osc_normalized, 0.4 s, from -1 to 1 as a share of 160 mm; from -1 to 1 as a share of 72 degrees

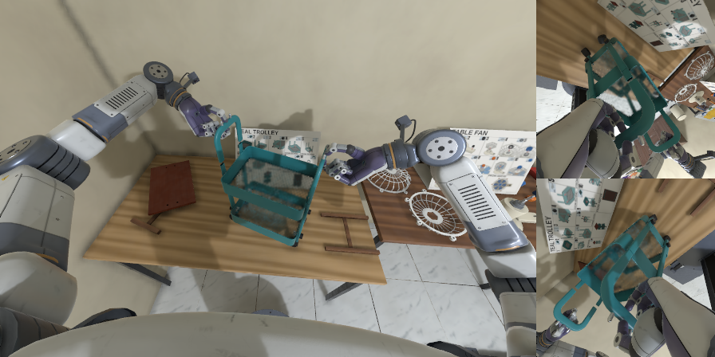R 479 -102 456, 13 99 9, 6 9 -99, 8, tips 18 30 107, 18 61 108, 6 45 63, -10 43 56, -22 42 51. L 571 157 475, -35 -94 5, 4 4 100, 6, tips 17 -32 107, 18 -60 108, 6 -45 62, -10 -43 56, -22 -42 51. Base. Head 5 49. Camera 128 6 768, 65 5 -76, 8 -100 0

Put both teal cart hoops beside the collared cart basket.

[0.000, 0.000, -0.017, 0.000, 0.000, 0.000, 1.00, 0.000, 0.000, 0.000, 0.000, 0.000, 0.000, 0.000, 0.000, 0.000, 0.000, 0.000, 0.000, 0.000, 0.000, 0.000, 0.000, 0.000, 0.000, 0.000, 0.000, 0.000, 1.00, 0.000, 0.000, 0.000, 0.000, 0.000, 0.000, 0.000, 0.000, 0.000, 0.000, 0.000, 0.000, 0.000, 0.000, 0.000, 0.000, 0.000, 0.000, 0.000, 0.000]
